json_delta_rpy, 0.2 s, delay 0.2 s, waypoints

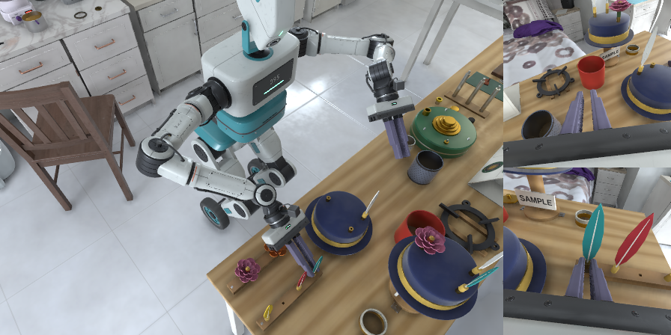R 628 -360 42, 80 -5 -59, -6 -100 0, 11. L 618 60 181, 73 -38 -57, -46 -89 0, 15. Base. Camera 731 -712 970, -41 43 -81, 72 70 0

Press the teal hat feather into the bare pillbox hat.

{"right": {"position": {"x": -3.3, "y": 2.2, "z": 25.4}, "rotation": {"roll": 0.0, "pitch": -0.1, "yaw": 0.0}, "grip": 0.00}, "left": {"position": {"x": -0.2, "y": 0.1, "z": -0.3}}}
